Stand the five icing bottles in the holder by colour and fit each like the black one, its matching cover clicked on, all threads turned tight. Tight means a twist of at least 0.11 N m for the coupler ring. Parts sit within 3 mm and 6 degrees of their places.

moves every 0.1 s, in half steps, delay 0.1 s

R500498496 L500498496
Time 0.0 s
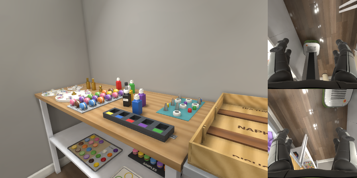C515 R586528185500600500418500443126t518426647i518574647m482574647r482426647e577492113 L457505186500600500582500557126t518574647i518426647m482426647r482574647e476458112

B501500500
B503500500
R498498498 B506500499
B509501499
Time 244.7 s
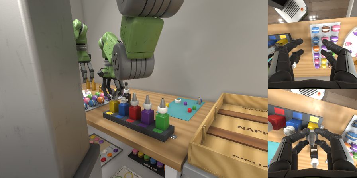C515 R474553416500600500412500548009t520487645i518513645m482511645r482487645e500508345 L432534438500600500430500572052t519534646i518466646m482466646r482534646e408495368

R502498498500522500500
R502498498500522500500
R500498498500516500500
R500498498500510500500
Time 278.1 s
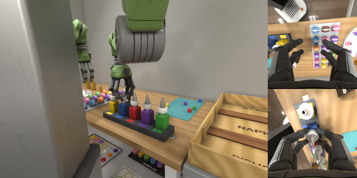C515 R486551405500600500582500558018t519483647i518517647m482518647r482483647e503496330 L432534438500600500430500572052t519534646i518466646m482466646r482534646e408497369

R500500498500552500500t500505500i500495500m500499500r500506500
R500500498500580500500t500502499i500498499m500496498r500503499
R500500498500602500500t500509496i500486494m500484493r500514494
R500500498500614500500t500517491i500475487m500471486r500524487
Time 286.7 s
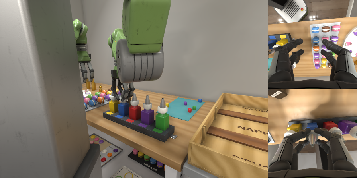C515 R487552405501600500558500419008t519489645i518512646m482513645r482486646e503508332 L432534438500600500430500572052t519534646i518466646m482466646r482534646e408496369

R497500496500618500500
R498498498500618502500
R500498498500616502500e499508504
R500498498498616500500e498500502
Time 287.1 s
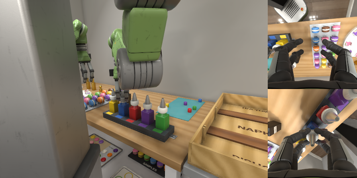C515 R487552405500600500479500402008t519489645i518512646m482513645r482486646e503512333 L432534438500600500430500572052t519534646i518466646m482466646r482534646e408496369

R500500498498618500500e500496502
R498500498500618500500e500498500
R500498498500616500500
R500498498500618500500e500504500
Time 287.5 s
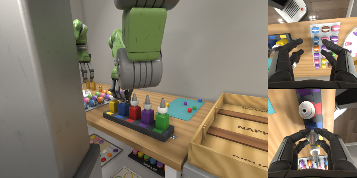C515 R487552405500600500414500450007t519489645i518512646m482513645r482486646e503512333 L432534438500600500430500572052t519534646i518466646m482466646r482534646e408496369

R500498498500618502500e500500498
R499500496500616500500e499498496
R499500496500616500500e500500498
R498498498500618500500e500500500
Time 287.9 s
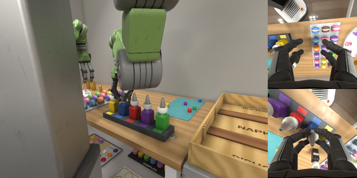C515 R487553405500600500405500530007t519489645i518512646m482513645r482486646e503512333 L432534438500600500430500572052t519534646i518466646m482466646r482534646e408496369

R498498498500618502500e500500500
R500498498500618500500
R499498496500618500500e500506500
R500498498500618500500e500502498
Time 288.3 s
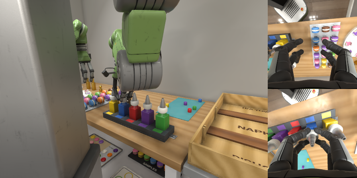C515 R487552405500600500459500591007t519489645i518512646m482513645r482486646e503513333 L432534438500600500430500572052t519534646i518466646m482466646r482534646e408496369

R500500498500616502500
R500500498500616502500
R499498496500618500500
R497498496500610500500e499512504
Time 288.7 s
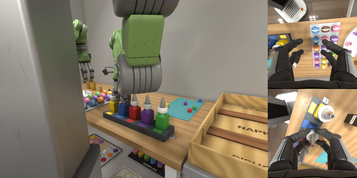C515 R487553405500600500540500592007t519489645i518512646m482513645r482486646e503516334 L432534438500600500430500572052t519534646i518466646m482466646r482534646e408496369

R498498498500570500500
R500498498500528500500
hold
hold
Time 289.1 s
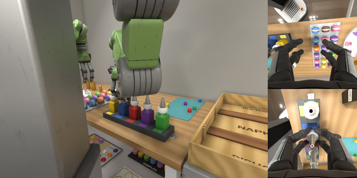C515 R487553405500600500566500575007t519489645i518512646m482513645r482486646e503516334 L432534438500600500430500572052t519534646i518466646m482466646r482534646e408496369

Rt499514493i501477488m501478489r501524488
R498496498500498500500t500505498i500492497m500492497r500509497
R500496498500496500500t500499500i500501500m500501500r500499500
R500498498500494500500t500499500i500501500m500501500r500499500
R499500496500482500500t500499500i500501500m500501500r500499500
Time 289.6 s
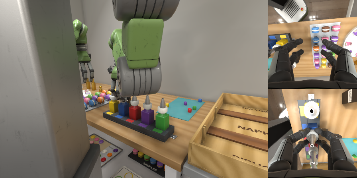C515 R487552405500600500564500577012t519486646i518515646m482515646r482484646e503516334 L432534438500600500430500572052t519534646i518466646m482466646r482534646e408496369

R499498496500466500500t500498500i500501500m500501500r500498500
R499492496500440500500t500494500i500505500m500505500r500495500
R500488498500418500500t499491500i500507500m500508500r500493500
R500488498500400500500t499491500i500508499m500509500r500493500
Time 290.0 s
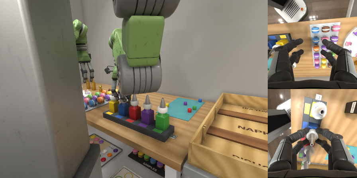C515 R486551404500600500530500595022t519481646i518519647m482520646r482480646e503514333 L432534438500600500430500572052t519534646i518466646m482466646r482534646e408496369

R500492498500392500500t499496500i500504500m500504500r500498500
R500496498500388500500i500501500m500500501
R500498498500386500500t500501500m500498500
R500500498500386500500
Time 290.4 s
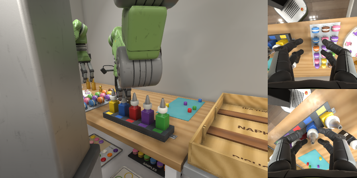C515 R486550404500600500453500588030t518477646i518523646m482523647r482477646e503510333 L432534438500600500430500572052t519534646i518466646m482466646r482534646e408496369

R500500498500384500500
R500502498500386500500
R500504498500386500500
R500508498502386500500
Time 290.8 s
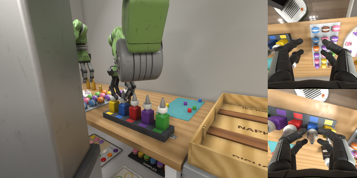C515 R487551404500600499404500526029t518477646i518523646m482522646r482477646e503506332 L432534438500600500430500572052t519534646i518466646m482466646r482534646e408496369

R500508498502392500500
R499506496500430500500
R499502496500472500500
hold
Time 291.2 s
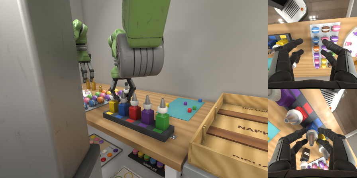C515 R487552404500600499403500475029t518477646i518523646m482522646r482478646e503504331 L432534438500600500430500572052t519534646i518466646m482466646r482534646e408496369

hold
R498500500t500502500i500498500m500498500r500502500
R498500500500504500500t500504500i500495500m500496500r500504500
R500500498500508500500m500496500e502488498 Le500502500
R500500498502516500500t500504500i500495500m500496500r500504500
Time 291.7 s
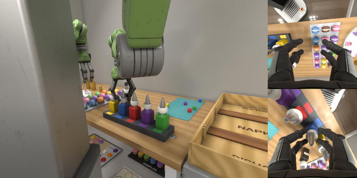C515 R486552405500600500403500477024t518480646i518520646m482520646r482480646e503504331 L432534438500600500430500572052t519534646i518466646m482466646r482534646e408496369

R500500498502532500500t500504500i500495500m500496500r500504500
R500500498500550500500t500504500i500495500m500496500r500504500
R500498498500570500500t500498500i500495500m500496500r500504500
R500500498500582500500t500501500i500499500m500499500r500501500
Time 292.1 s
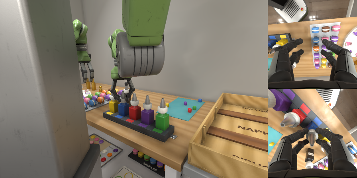C515 R486553404500600500400500504016t519483647i518516647m482517647r482483647e503505331 L432534438500600500430500572052t519534646i518466646m482466646r482534646e408496369

R500500498500574500500t500509497i500488495m500488495r500512495
R500500498500560500500t500518493i500477488m500477489r500524489
R500500498500542500500t500519491i500473485m500474486r500527486
R500498498500530500500t500516492m500476488
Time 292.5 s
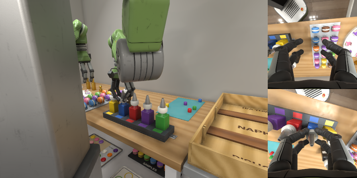C515 R487553405500600500414500550010t519486645i518512645m482513645r482486646e503508332 L432534438500600500430500572052t519534646i518466646m482466646r482534646e408496369

R500498498500524500500t499517493i500473487m500476488r500527487
R498498498500522500500t499518491i500471484m500473486r500530484
R498496498500522500500i500470484
R499498496500522500500t499518491i500471484m500472485
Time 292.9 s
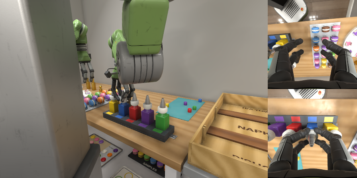C515 R486553405500600500423501564008t519488645i518512645m482512645r482486645e503508332 L432534438500600500430500572052t519534646i518466646m482466646r482534646e408496369

R499498496502524500500
R499498496500524500500
R500498498500524500500
R500498498500524500500
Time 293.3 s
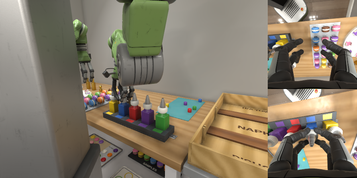C515 R487553405500600500435500576008t520488645i518512645m482512645r482486645e503509332 L432534438500600500430500572052t519534646i518466646m482466646r482534646e408496369

R499498496500524500500
R497498496500522500500
R498498498500524500500
R500498498500498500500
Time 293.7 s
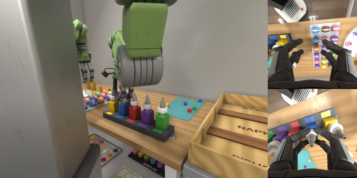C515 R487553405501600500446500584007t520488645i518511645m482512645r482486646e503510332 L433534438500600500430500572052t519534646i518466646m482466646r482534646e408496369

hold
hold
hold
hold
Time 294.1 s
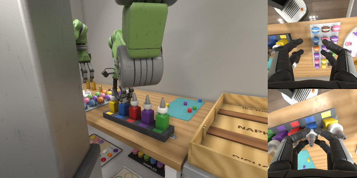C515 R487553405500600500443500582007t520488645i518512645m482511645r482486646e503510332 L432534438500600500430500572052t519534646i518466646m482466646r482534646e408496369

Rt500496499m500498498
Rt500490499i500482492m500505499r500519492
Rt500491498m500505499
Rt500490499m500505499
